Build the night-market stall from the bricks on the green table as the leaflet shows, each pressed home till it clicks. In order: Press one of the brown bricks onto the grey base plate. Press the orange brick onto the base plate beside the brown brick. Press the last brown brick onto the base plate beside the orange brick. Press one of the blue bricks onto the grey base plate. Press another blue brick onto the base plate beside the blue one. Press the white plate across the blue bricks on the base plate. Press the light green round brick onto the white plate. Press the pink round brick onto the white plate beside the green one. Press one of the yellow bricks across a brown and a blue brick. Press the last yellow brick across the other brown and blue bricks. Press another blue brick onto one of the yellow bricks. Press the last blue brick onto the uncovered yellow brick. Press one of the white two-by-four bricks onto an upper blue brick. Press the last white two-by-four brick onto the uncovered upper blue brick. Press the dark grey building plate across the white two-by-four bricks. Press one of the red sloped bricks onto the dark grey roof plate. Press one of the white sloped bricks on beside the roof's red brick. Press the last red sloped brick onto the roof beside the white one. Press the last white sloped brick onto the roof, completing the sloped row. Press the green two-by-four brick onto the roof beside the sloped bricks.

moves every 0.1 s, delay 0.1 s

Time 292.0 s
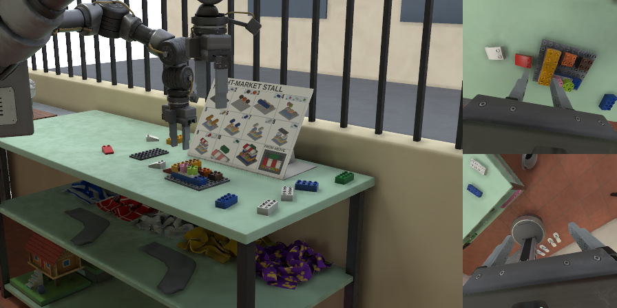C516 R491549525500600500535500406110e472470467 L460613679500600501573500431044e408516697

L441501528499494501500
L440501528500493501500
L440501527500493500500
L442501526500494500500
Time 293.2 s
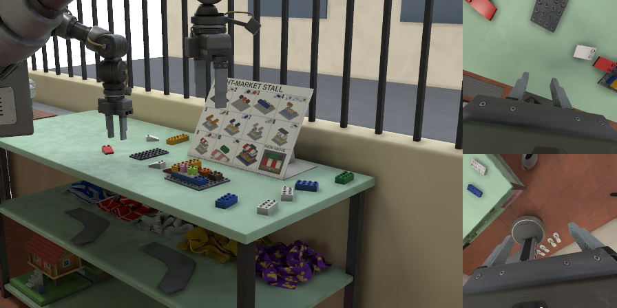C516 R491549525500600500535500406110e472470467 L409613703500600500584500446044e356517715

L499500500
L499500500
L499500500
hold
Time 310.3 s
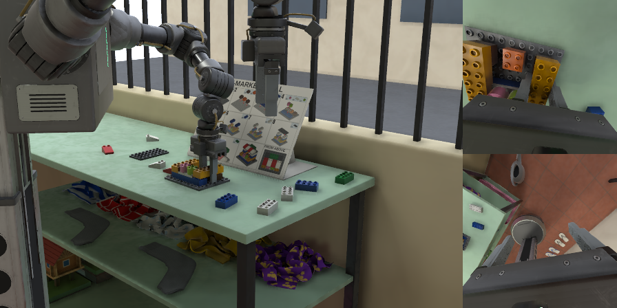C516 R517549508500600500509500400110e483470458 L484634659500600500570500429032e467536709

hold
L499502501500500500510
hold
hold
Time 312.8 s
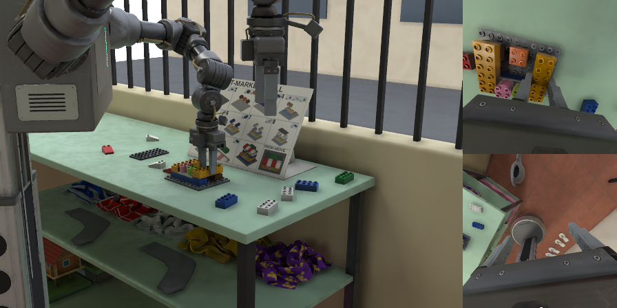C516 R517549508500600500509500400110e483470458 L484628659500600500570500429031e467532710

hold
L499499500
L499497500
hold
L499499499
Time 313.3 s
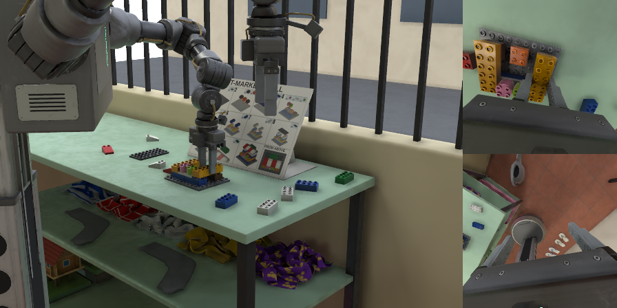C516 R517549508500600500509500400110e483470458 L484627659500600500570500429031e467532710

hold
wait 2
L500500499
hold
L499501499
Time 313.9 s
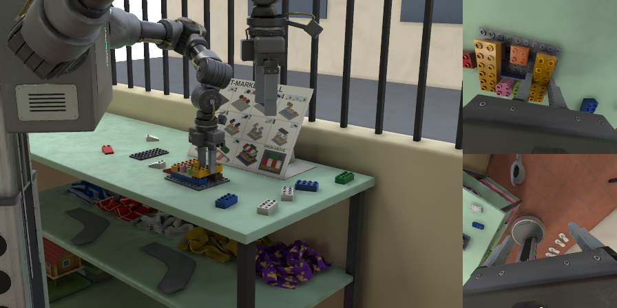C516 R517549508500600500509500400110e483470458 L484627658500600500570500429031e467532710

hold
L500501500
hold
hold
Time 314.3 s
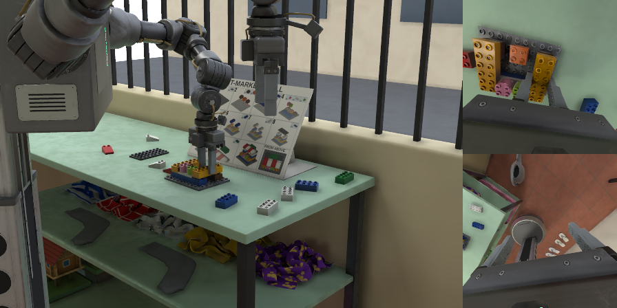C516 R517549508500600500509500400110e483470458 L483628658500600500570500429031e467532710

hold
L499500500500499500500
hold
L500501500
L500502500
L500502500
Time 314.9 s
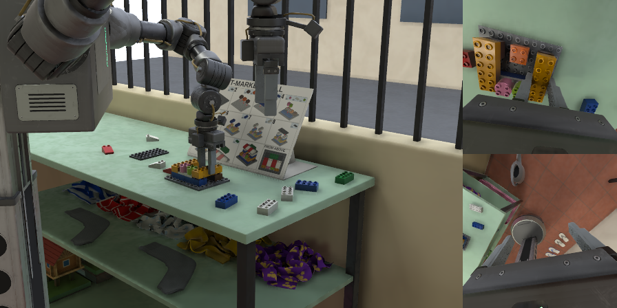C516 R517549508500600500509500400110e483470458 L483628658500600500571500429031e467532710

L500503500
hold
hold
L500507500
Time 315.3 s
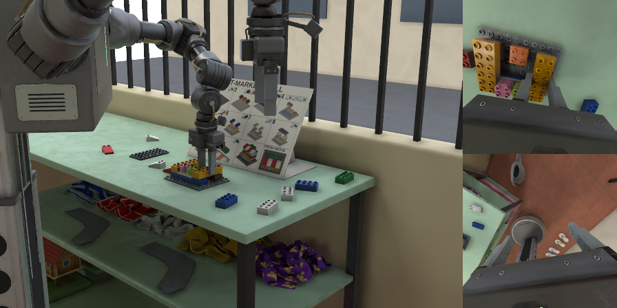C516 R516549508500600500509500400110e483470458 L483628658500600500571500429031e467532710

L500513500
L500517500
L500518500
L500519500
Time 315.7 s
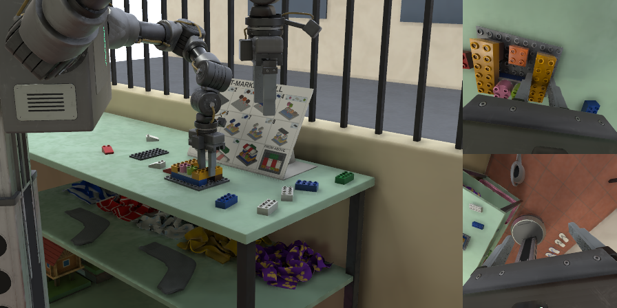C516 R516549508500600500509500400110e483470458 L483629658501600501571500429031e467533710

L500517500499500501500
L500510500
L500499501
L500497501
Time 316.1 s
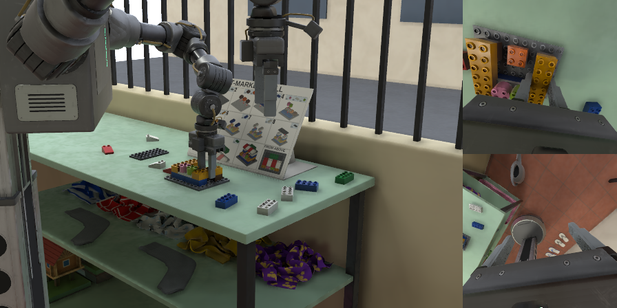C516 R517549508500600500509500400110e483470458 L483631658500600500571500429031e467534710

hold
hold
hold
hold
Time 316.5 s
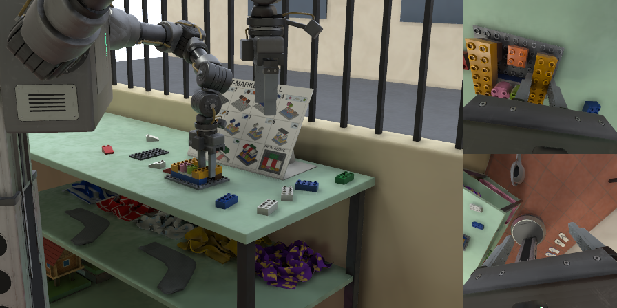C516 R516549508500600500509500400110e483470458 L483630658500600500571500429031e466534710

hold
L500500500
L500501500
hold
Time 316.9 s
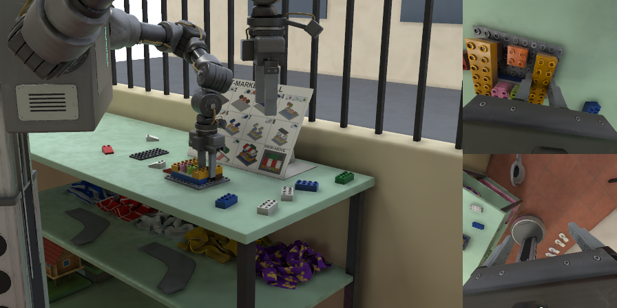C516 R517549508500600500509500400110e483470458 L484630658500600500571500429031e466534710

hold
hold
L499500500500500500513
hold
hold
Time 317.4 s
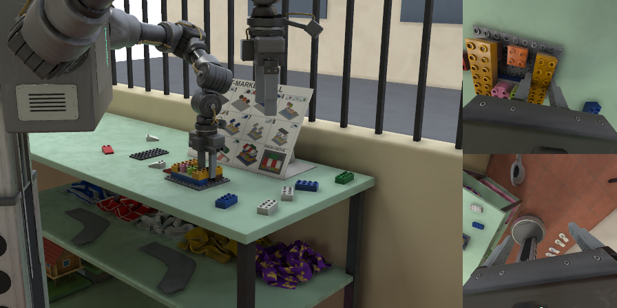C516 R517549508500600500509500400110e483470458 L483631658500600500571500429044e466534710

hold
L500494500
L500483500e503485499
L502471498e504479499
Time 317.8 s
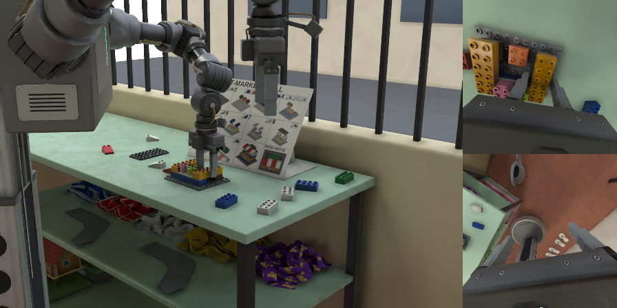C516 R517549508500600500509500400110e483470458 L483629658500600500571500429044e466534710

L506461495500499500500e508469496
L514465489500497501500e516467489
L526477480500496501500e525476479
L534493469500495500500
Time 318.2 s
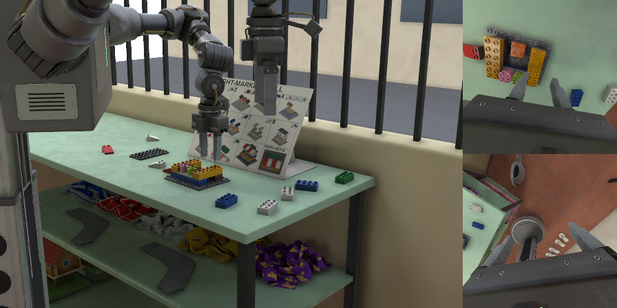C516 R516549508500600500509500400110e483470458 L488615655500600500573500431044e470522709

L538504461500493500500
L530511453500492500500
L516513447500492500500
L501514444500493500500
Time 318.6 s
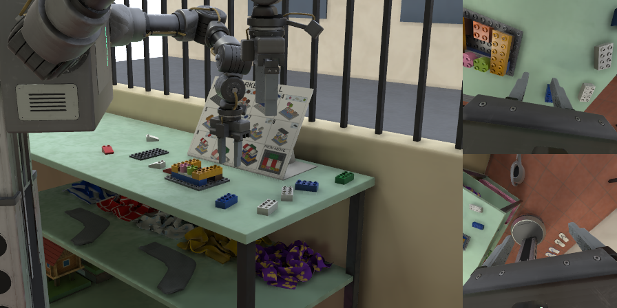C516 R517549508500600500509500400110e483470458 L501617638499600500579500439044e484522693

L492515446500493500500e524515453
L489516456500494499500e518513459
L492518472e510515473
L496514487500499500500
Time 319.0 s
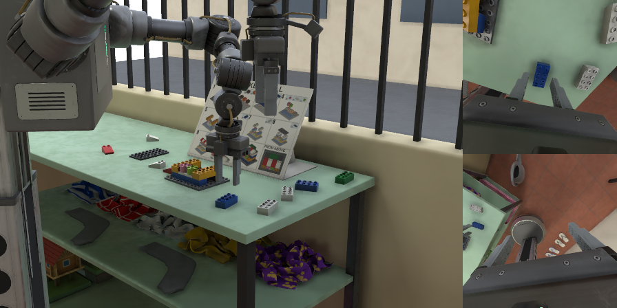C516 R517549508500600500509500400110e483470458 L498624616500600500584500447044e495530671

L498507496
hold
hold
hold
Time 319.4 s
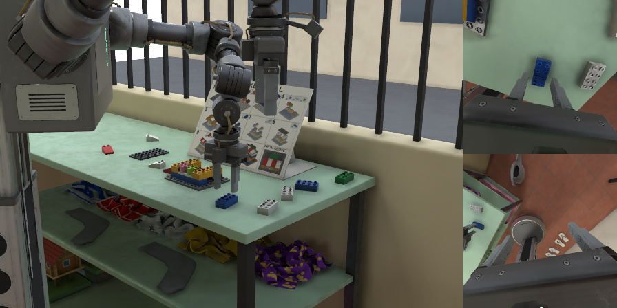C516 R517549508500600500509500400110e483470458 L498626615499600500585501447044e496532669

L501506500
L501513500
L501517500500501500500
L500518500
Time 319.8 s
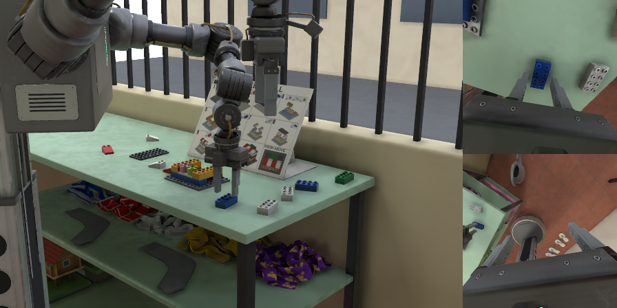C516 R517549508500600500509500400110e483470458 L498631615499600500584501446044e495535669

L500514500
L499508500
L500503500
hold
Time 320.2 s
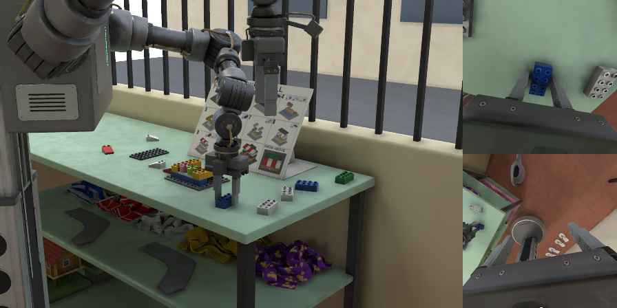C516 R517549508500600500509500400110e483470458 L498635615499600500584501446044e495538669

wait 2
L500500500500500500460
L500500500500500500460
L500500500500500500460
L500499500499500500469
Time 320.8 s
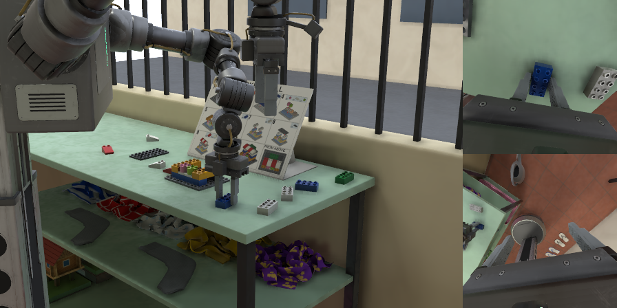C516 R517549508500600500509500400110e483470458 L498635615499600500584501446032e495538669

hold
L499500500
L499494501
L499483503
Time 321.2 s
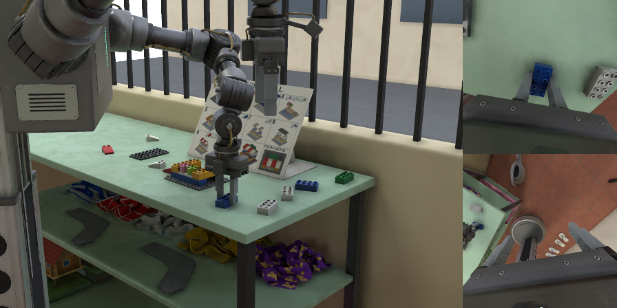C516 R517549508500600500509500400110e483470458 L498635615499600499584500446031e495538669

L497474513501502500500
L493471528501504500500
L490474542500506500500
L487480553500507500500e475479551
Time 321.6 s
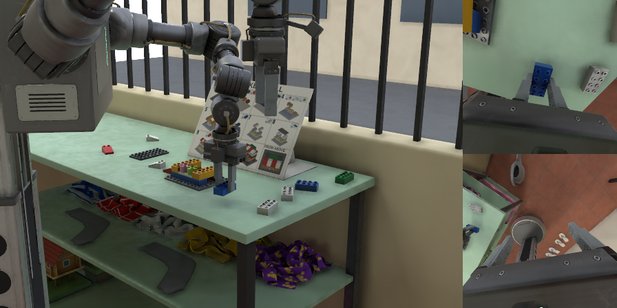C516 R517549508500600500509500400110e483470458 L497626621500600500583500444031e493531676

L486485558500507500500e468483553
L486486559500508500500e462483554
L486488555500508501500
L487491550500507500500
